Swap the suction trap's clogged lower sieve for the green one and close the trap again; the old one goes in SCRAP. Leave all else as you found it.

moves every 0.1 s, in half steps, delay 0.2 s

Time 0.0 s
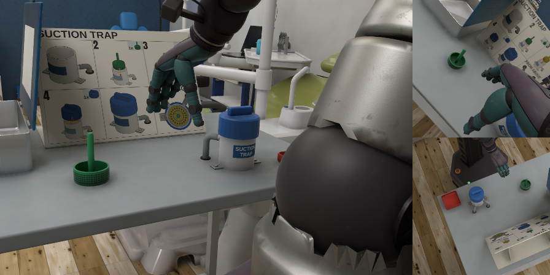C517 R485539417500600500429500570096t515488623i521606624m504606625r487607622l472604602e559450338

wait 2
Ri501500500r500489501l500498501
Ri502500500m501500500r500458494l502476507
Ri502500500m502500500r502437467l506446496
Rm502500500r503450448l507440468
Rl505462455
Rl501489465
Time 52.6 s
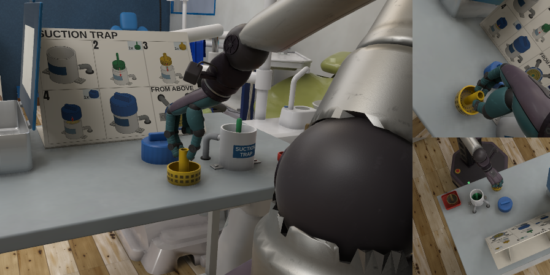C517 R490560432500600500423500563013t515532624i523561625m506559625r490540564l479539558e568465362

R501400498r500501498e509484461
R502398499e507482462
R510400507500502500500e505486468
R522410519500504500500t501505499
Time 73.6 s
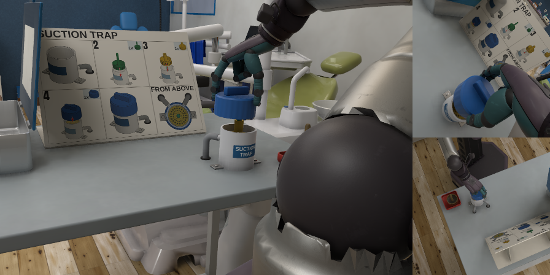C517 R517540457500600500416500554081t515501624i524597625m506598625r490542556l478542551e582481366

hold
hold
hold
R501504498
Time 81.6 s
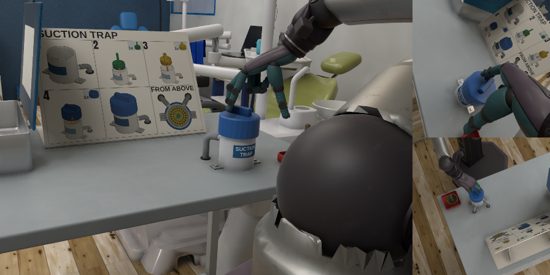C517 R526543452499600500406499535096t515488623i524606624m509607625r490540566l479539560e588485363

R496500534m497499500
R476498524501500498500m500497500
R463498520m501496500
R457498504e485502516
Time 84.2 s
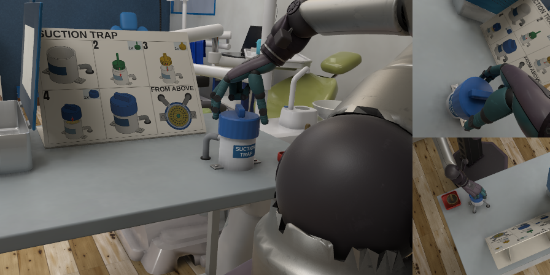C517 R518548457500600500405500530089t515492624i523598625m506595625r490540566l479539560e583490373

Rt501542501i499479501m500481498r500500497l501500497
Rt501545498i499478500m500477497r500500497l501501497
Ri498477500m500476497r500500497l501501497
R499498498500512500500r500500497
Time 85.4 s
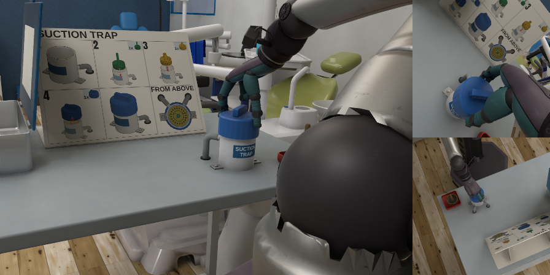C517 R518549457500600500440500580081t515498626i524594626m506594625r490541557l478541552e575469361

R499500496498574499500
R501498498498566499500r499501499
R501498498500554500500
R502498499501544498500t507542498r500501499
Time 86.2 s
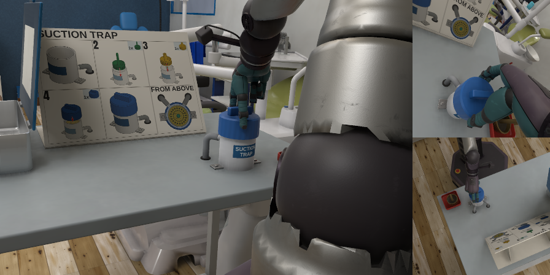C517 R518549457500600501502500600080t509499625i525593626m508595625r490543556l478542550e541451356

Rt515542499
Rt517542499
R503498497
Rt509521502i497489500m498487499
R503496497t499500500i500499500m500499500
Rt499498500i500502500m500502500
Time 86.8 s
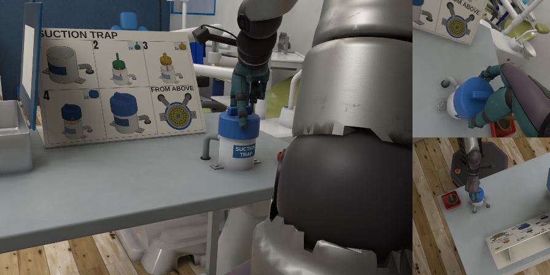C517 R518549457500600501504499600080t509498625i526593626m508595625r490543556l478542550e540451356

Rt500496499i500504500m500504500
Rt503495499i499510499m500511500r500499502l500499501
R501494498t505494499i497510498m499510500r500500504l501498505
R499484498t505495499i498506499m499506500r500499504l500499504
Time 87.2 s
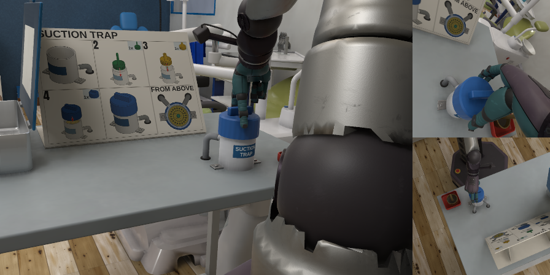C517 R518548457500600500506500600092t509494624i527600625m508601625r490543556l478542551e540451356

R499464498i498502500m499501500r500498506l500500504
R500438494t502498500r500498505l500499504
R503408488r500499504
R505398468l501499503e503474432
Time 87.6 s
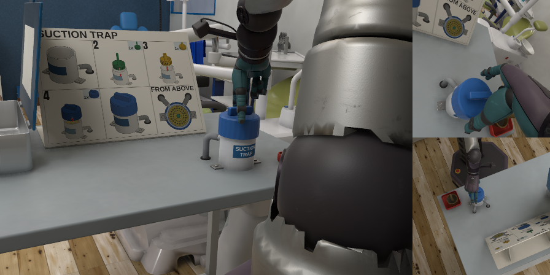C517 R518543456500600500507500600096t514488623i524605625m507607625r490541563l478540556e540450353

R508406438t501500500r500500502
R509430421
R509452428
R506472450
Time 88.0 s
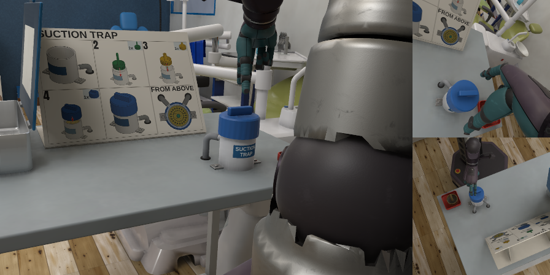C517 R519527448500600500507500600096t515488623i524604625m507607625r490540566l479539559e538445339

R504488474
R501496490
hold
hold
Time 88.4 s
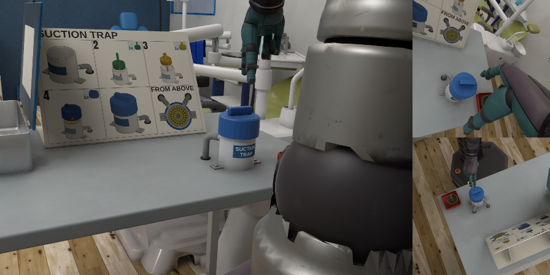C517 R520524441500600500507500600096t515488623i524604625m507607625r490540566l479539559e535443332

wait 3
R504498501
hold
hold
R501500498
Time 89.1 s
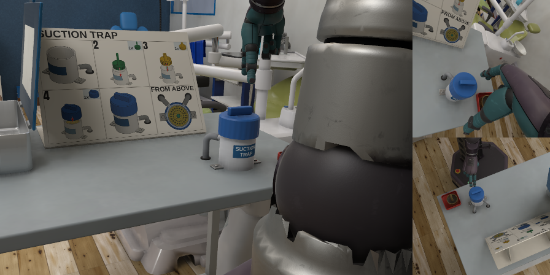C517 R520523442500600500506500600096t515488623i524604625m507607625r490540566l479539559e536443332

hold
hold
hold
hold
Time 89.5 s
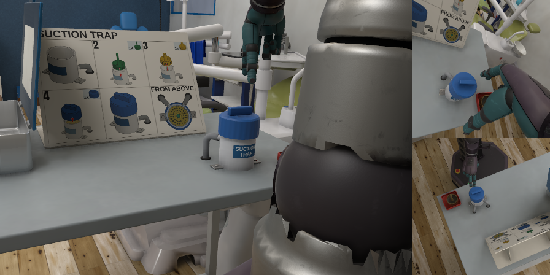C517 R520524442500600500507500600096t515488623i524604625m507607625r490540566l479539559e536443332

hold
hold
hold
hold
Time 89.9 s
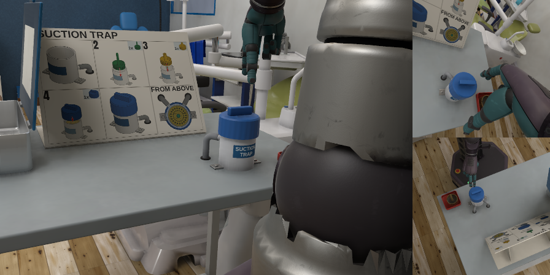C517 R520524442500600500507500600096t515488623i524604625m507607625r490540566l479539559e535443332

done
